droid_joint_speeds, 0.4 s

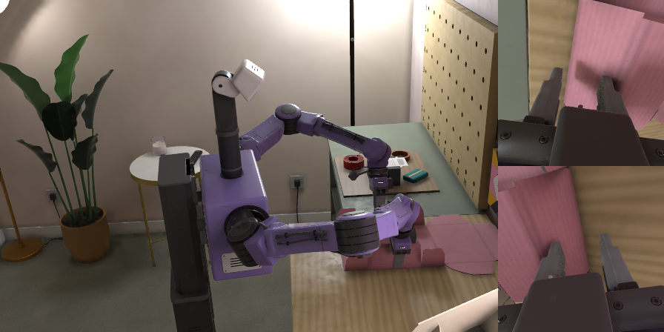R joints 115 38 57 103 -47 -62 76, 507 -88 59, 5 33 -94, -13 -93 -33, 44. L joints 109 45 61 90 -36 -77 48, 543 178 58, -5 -33 -94, -13 -93 33, 44. Torso joints 662. Base. Camera -8 -1486 1063, 7 90 -42, 99 -11 -8

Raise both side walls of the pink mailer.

[0.47, 0.01, -0.12, 0.02, 0.36, -0.69, 0.23, 0.53, 0.38, 0.02, -0.07, 0.00, -0.01, -0.55, 0.32, 0.53, 0.001, 0.000, 0.000, 0.000]
